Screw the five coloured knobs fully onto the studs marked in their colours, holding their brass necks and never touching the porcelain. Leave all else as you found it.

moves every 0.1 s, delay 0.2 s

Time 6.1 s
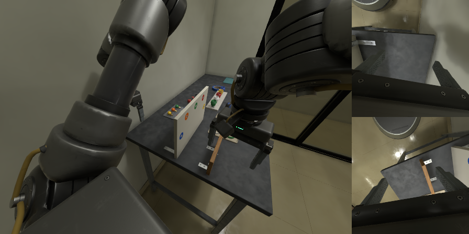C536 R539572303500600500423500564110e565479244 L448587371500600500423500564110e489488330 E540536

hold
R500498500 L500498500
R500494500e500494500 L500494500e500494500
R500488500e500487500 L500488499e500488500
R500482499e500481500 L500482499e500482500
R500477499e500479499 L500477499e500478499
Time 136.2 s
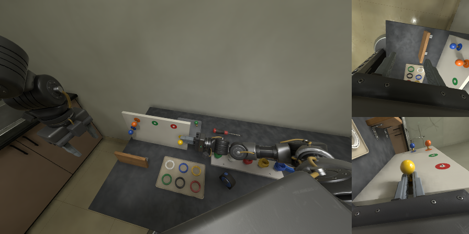C545 R506638347404504527497400501011e624604303 L422591307500600500530500595064e376504269 E481545

hold
R500499500
R500499498
hold
hold
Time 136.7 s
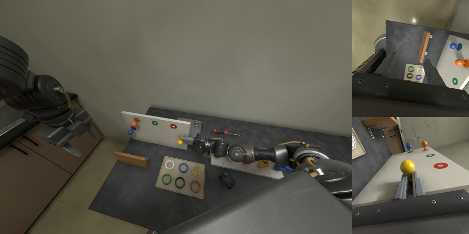C545 R506638347404500527500400501011e623605303 L421591307500600500530500595064e376504269 E481545

hold
R500499499
R500499501
hold
R500500501500500500521
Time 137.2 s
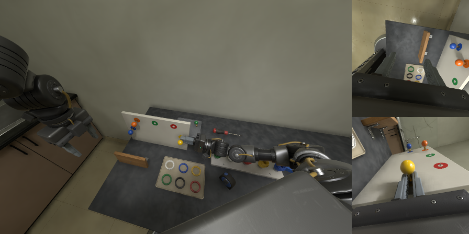C545 R506638347404500528500400500011e623606302 L421591307500600500530500595064e376504268 E481545

hold
hold
hold
hold
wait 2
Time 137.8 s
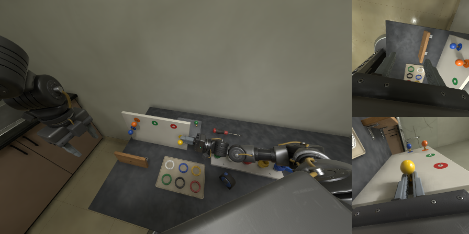C545 R506638347404500528500400500013e623606303 L421591307500600500530500595064e376504269 E481545

hold
R501499500
R506499497
R513500494
R517501489504500497500
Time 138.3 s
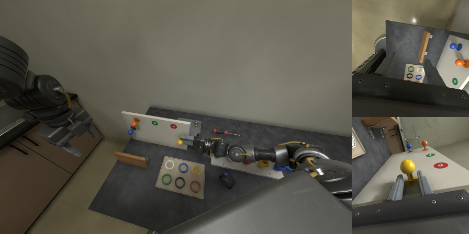C545 R506638347404500528500400500032e623605303 L421591307500600500530500595064e376504269 E481545

R517501485511499494532
R510501481521499489500
R502501478530499484500
R497501480534499481500
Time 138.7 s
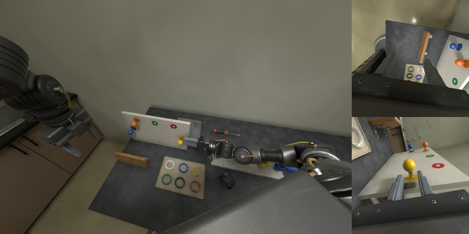C545 R512638343404502528496400494032e628602300 L421591307500600500530500595064e376504269 E481545

R497501485535499480500
R497500491535499480500
R497500495536499480500
R497500498535499480500
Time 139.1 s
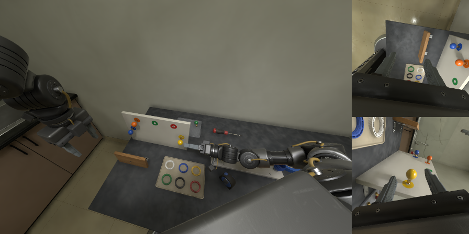C545 R512638336406513530473417451064e631598299 L421591307500600500530500595064e376504269 E481545

R497500500535499481500e497502503
R495500503535499481500
R494501506534499481500
R493501508525499485500
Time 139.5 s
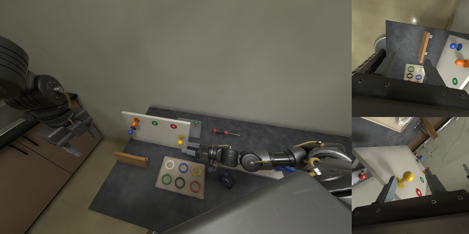C545 R511638334410523538456462419064e631598299 L421591307500600500530500595064e376504269 E481545

R494502509516499491500
R496501506508500496500
hold
hold
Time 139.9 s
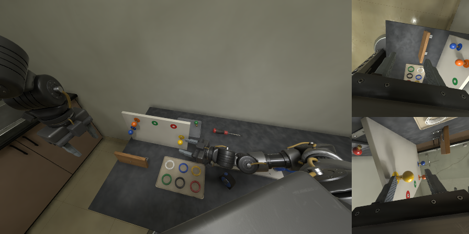C545 R508639337415525546454504411064e628602300 L421591307500600500530500595064e376504269 E481545

R496494501
R493490503
R492490504
R492495502
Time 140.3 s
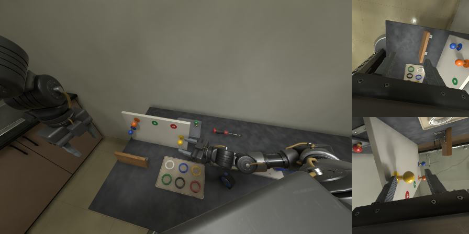C545 R507638338415525547453506412064e627603300 L421591307500600500530500595064e376504269 E481545

R492498501
R493501501
R497506501
R499510500
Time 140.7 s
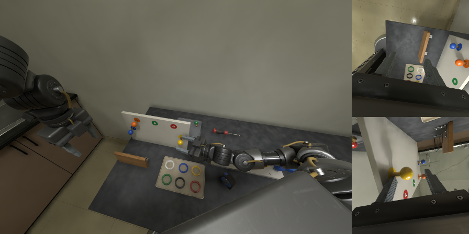C545 R504636339415525547453506412064e625604302 L421591307500600500530500595064e376504269 E481545

R499510500
hold
hold
hold
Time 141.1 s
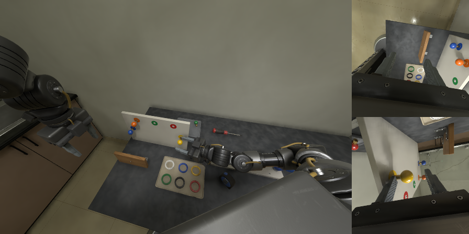C544 R504638339416525547453507412064e624605302 L421591307500600500530500595064e376504269 E481545

hold
R497507501
R498511500
R502509500
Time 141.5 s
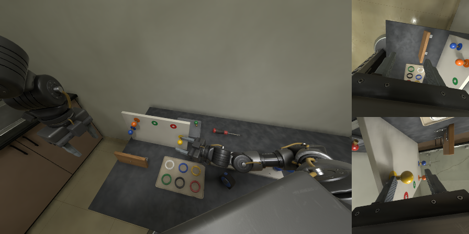C544 R504638339416525548453507412064e624605302 L421591307500600500530500595064e376504269 E481545

R504502499
R501491500
R497483500
R493487501
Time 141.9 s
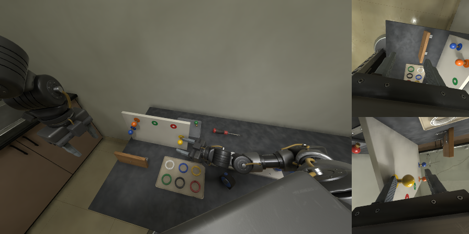C545 R506640339415525547453507412064e625605300 L421591307500600500530500595064e376504268 E481545

R492497502
R495505502
R497510501
R499515501
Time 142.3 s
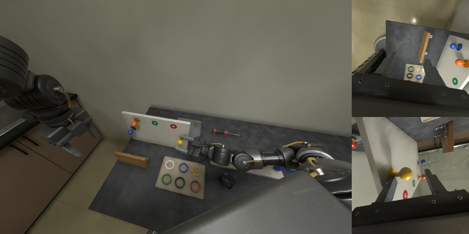C544 R504636339415525547453506412064e624604302 L421591307500600500530500595064e376504269 E481545

R500515500
R502510499
R504502499
R502491500
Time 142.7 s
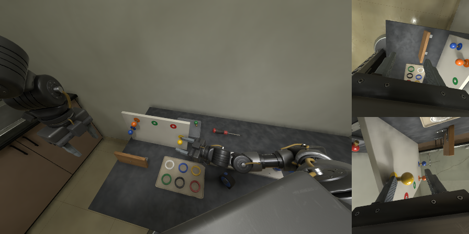C544 R505639339416525548452507412064e624606301 L421591307500600500530500595064e376504269 E481545

R498483500
R493487501
R491497502
R494506501
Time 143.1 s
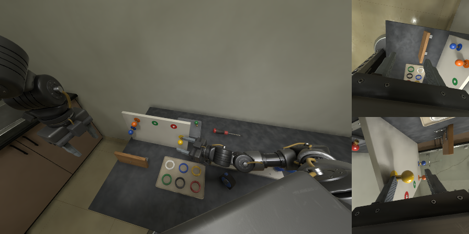C545 R505637339415525547453506412064e625604301 L421591307500600500530500595064e376504269 E481545

R497511501
R499515500
R500515500
R502509499
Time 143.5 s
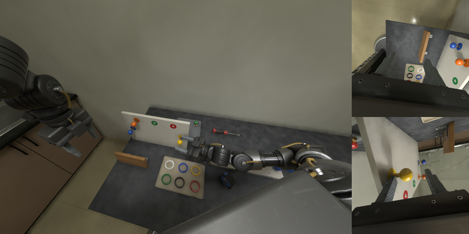C544 R504637340416525548453507412064e623605302 L421590307500600500530500595064e375504269 E481545

R504502499
R502491500e504490506
R498483500
R493487501
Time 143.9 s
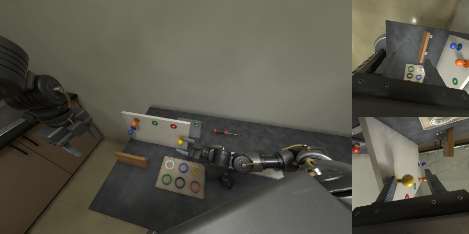C545 R506640339415525547453507412064e625605300 L421591307500600500530500595064e376504269 E481545

R491497502
R495506501
R498511501
R499515500
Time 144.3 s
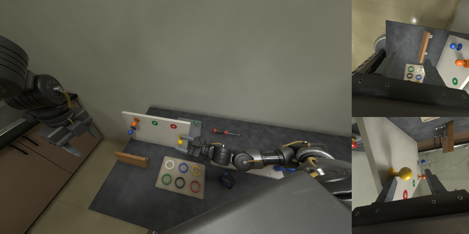C544 R504636339415525547453506412064e624604303 L421590307500600500530500595064e376504269 E481545

R500515500
R502509499
R504502499
R502491500
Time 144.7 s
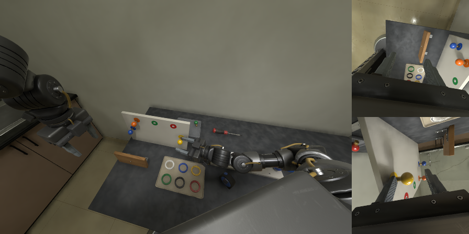C544 R505639340416524548453507412064e624605301 L421590307500600500530500595064e376504269 E481545

R498483500
R493487500
R491497502
R494505502
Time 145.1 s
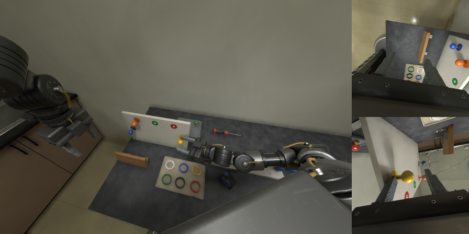C545 R505637339415525547453506412064e625603301 L421591307500600500530500595064e376504268 E481545

R498511501
R499515501
R500515500
R503509500
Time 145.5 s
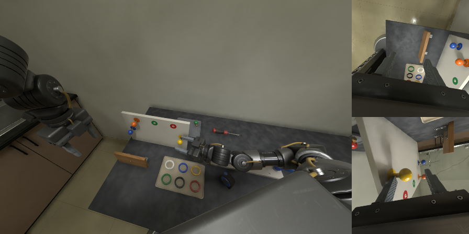C544 R504637340415525547453507412064e624605302 L421590307500600500530500595064e375504269 E481545

R505502499
R502491500
R497483500
R493487501
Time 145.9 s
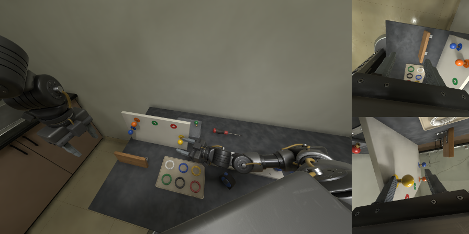C545 R506640339415525547453507412064e625605300 L421591307500600500530500595064e376504268 E481545

R492497502
R494506501
R498511501
R499515500
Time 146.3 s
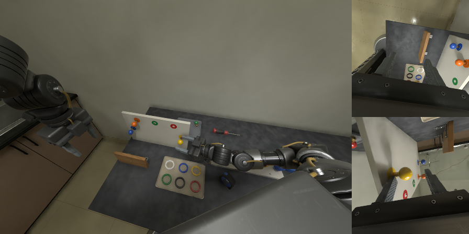C544 R504635339415525547453506412064e624604302 L421590307500600500530500595064e376504269 E481545

R500515500
R503509499
R505502499
R502491500
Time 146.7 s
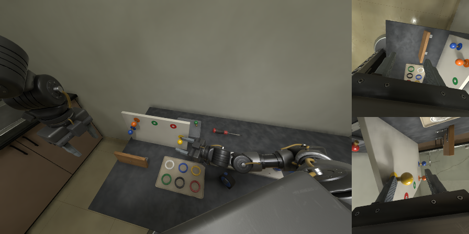C544 R504639339416524548453507412064e624606301 L421590307500600500530500595064e376504269 E481545

R497483500
R493487501
R491497502e494501508
R495506501
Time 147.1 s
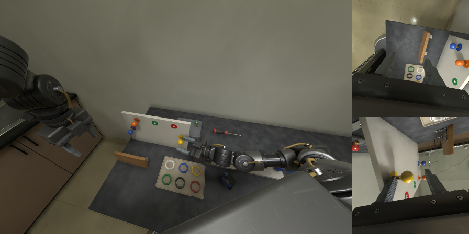C545 R505637339415525547453506412064e625604301 L421591307500600500530500595064e376504268 E481545

R498510500
R499515500
R500515499
R503509499
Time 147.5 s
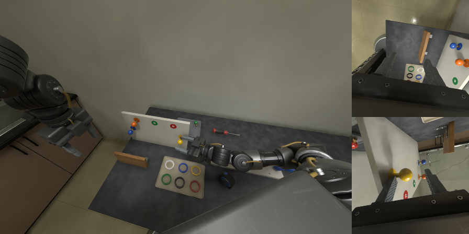C544 R504637340416525547453507412064e624605302 L421590307500600500530500595064e375504269 E481545

R505502498
R502491500
R497483500
R493487501
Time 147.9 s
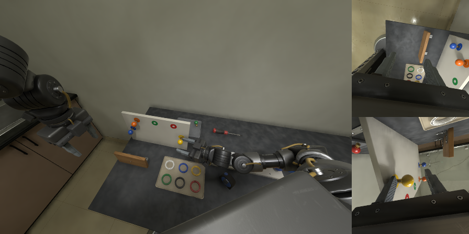C545 R506640339415525547453507412064e625605300 L421591307500600500530500595064e376504268 E481545

R491497502
R494505501
R498510501
R500515500
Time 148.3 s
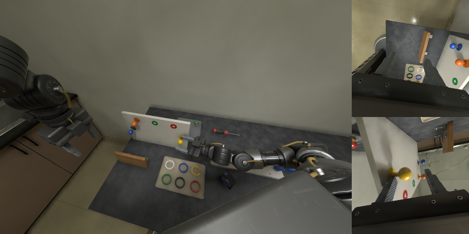C545 R504636339415525547453506412064e624604302 L421590307500600500530500595064e376504269 E481545

R500515500
R503510499
R505502499
R502491500
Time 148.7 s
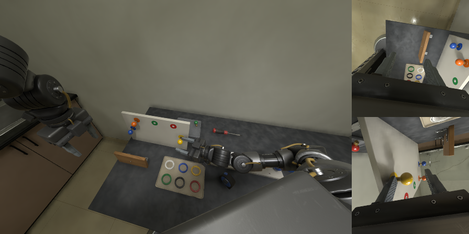C544 R505639339416525548453507412064e624606301 L421590307500600500530500595064e376504269 E481545

R497483500
R493487501
R492496502
R495505501
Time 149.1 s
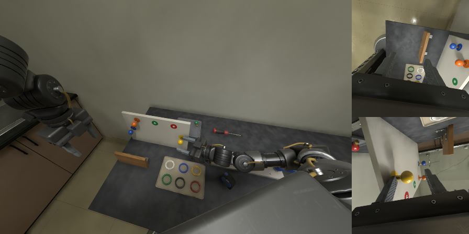C545 R505637339415525547453506412064e625604301 L421591307500600500530500595064e376504268 E481545

R498510501
R498510500
hold
hold
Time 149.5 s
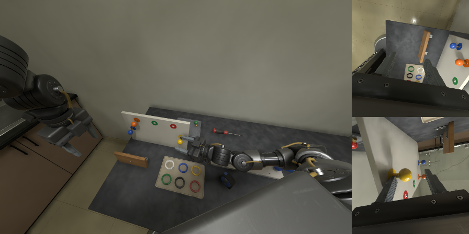C544 R504637340415525547453507412064e624605302 L421590307500600500530500595064e375504269 E481545

hold
hold
R498507500
R499511500
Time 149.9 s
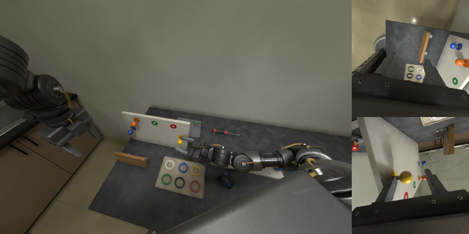C545 R504638339416525548452507412064e624605301 L421590307500600500530500595064e375504269 E481545

R503509499
R504502499
R502491500
R498483500
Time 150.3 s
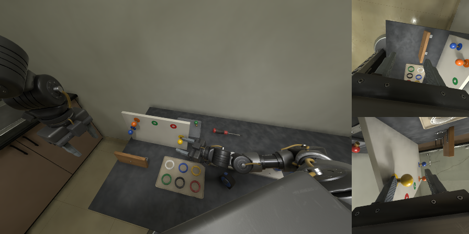C544 R505640339416525547453507412064e624606300 L421590307500600500530500595064e376504269 E481545

R493486501
R491497502
R494506501
R498511500
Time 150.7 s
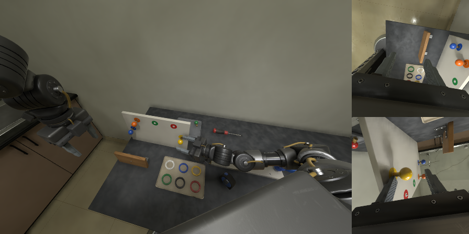C545 R505635339415525547453506412064e625604302 L421590307500600500530500595064e376504269 E481545

R500515500
R501515500e499501501
R503509499e502497501
R504502498
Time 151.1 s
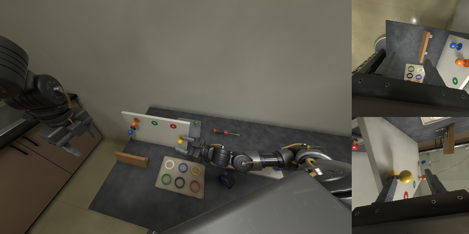C544 R504638340416525548453507412064e624606301 L421590307500600500530500595064e376504269 E481545

R502491499
R498483500
R492488502
R489499502
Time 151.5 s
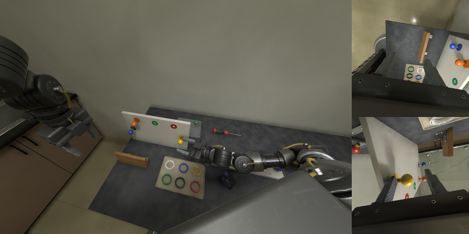C545 R506639339415525547453506412064e625604301 L422591307500600500530500595064e376504268 E481545

R493507502
R496510501
R496510501
hold
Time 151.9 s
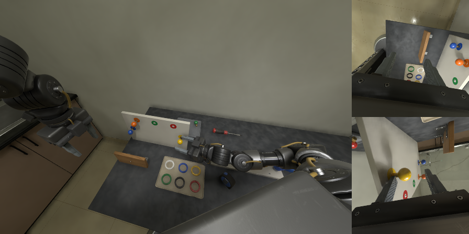C544 R503636340416525548453507412064e623605302 L421590307500600500530500595064e375504269 E481545

hold
hold
hold
R496508501
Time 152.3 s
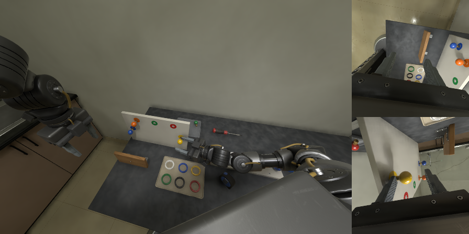C544 R504638340416524548452507413064e623606301 L421590307500600500530500595064e375504269 E481545

R497511501
R502510500
R505504498498498499500
R503492500
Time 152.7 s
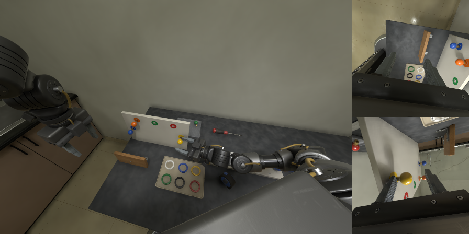C544 R504639340416524548452507413064e623606301 L421590307500600500530500595064e375504269 E481545

R498482500
R492487501
R490499502
R493507502
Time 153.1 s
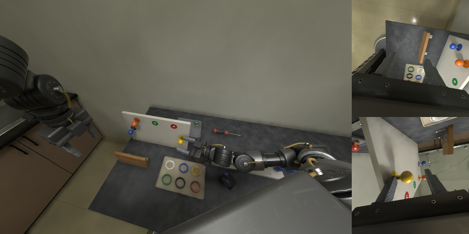C545 R505637339415525547453506412064e626603301 L421591307500600500530500595064e376504268 E481545

R496511501
R496512501
hold
hold
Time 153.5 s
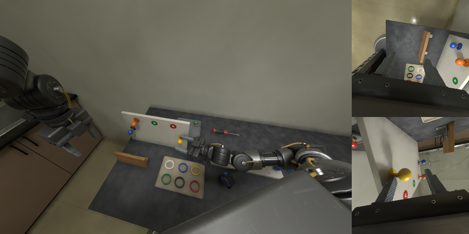C544 R503637340415524548453507412064e623605302 L421590307499600500530500595064e375504269 E481545

hold
R496511500
R498514500
R502512499
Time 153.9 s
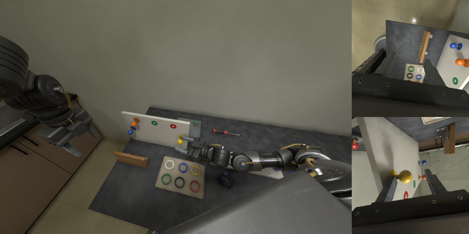C544 R504637340416524548452508413064e623606301 L421590307500600500530500595064e375504269 E481545

R505504498
R503492500
R497483500
R489489502
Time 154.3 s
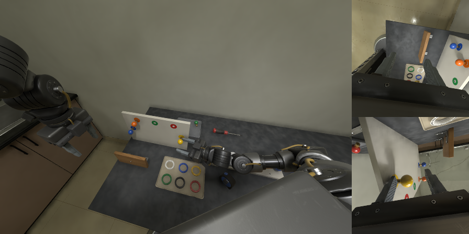C545 R506640339415525547453507412064e625605300 L421591307500600500530500595064e376504269 E481545

R484501503
R488511503e489509505
R491517502
R493522501
